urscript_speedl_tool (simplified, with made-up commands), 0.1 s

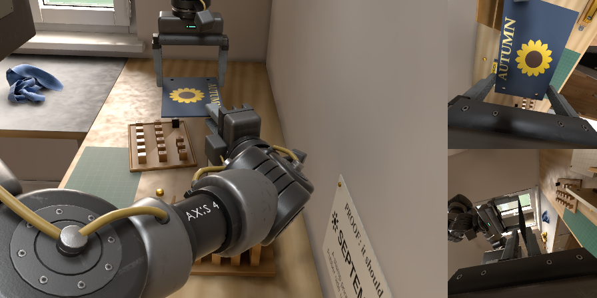R -5 315 589, -39 0 92, 0 100 0, 16. L -51 306 717, -1 100 0, -99 -1 -10, 104. Base. Camera 602, 2 54 84, 100 -4 0

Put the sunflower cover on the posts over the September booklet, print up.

right: speedl(in_tool([-0.058, -0.014, -0.149, 0.00, 0.00, 0.00]), a=5)
right: rq_move(218)
left: speedl(in_tool([-0.134, -0.053, 0.037, -0.02, -0.01, 0.04]), a=5)
left: rq_move(46)
set_base([0.000, 0.000, 0.00])
